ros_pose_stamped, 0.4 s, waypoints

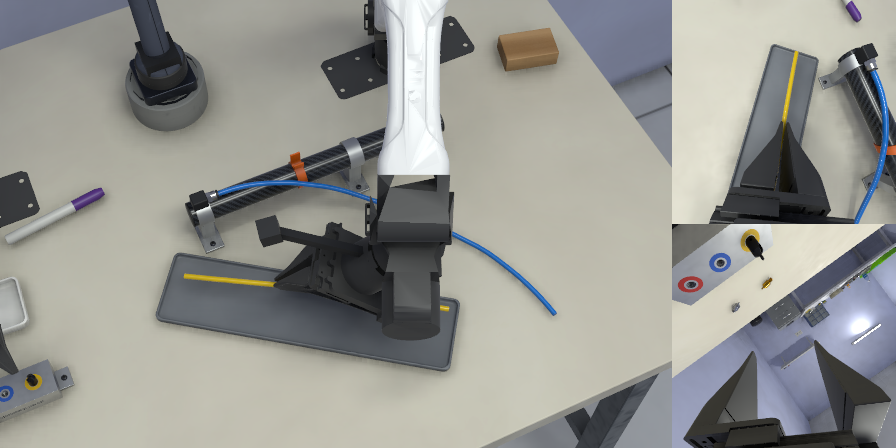R 352 -306 123, 89 25 -39, -7 90 42, 75. L 335 23 57, -32 -49 -81, -85 52 2, 5. Camera 872 -133 1101, -48 20 -86, 41 91 -2
right_pose: {position: {x: 0.3521, y: -0.3055, z: 0.1231}, orientation: {x: 0.085, y: 0.830, z: 0.203, w: 0.513}}
right_gripper: {position: 0.0750}
left_pose: {position: {x: 0.3355, y: 0.0231, z: 0.0565}, orientation: {x: 0.468, y: -0.829, z: 0.144, w: 0.272}}
left_gripper: {position: 0.0047}

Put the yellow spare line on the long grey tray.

right_pose: {position: {x: 0.3521, y: -0.3056, z: 0.1231}, orientation: {x: 0.085, y: 0.830, z: 0.203, w: 0.513}}
left_pose: {position: {x: 0.3393, y: 0.0176, z: 0.0511}, orientation: {x: 0.438, y: -0.844, z: 0.143, w: 0.274}}
left_gripper: {position: 0.0019}
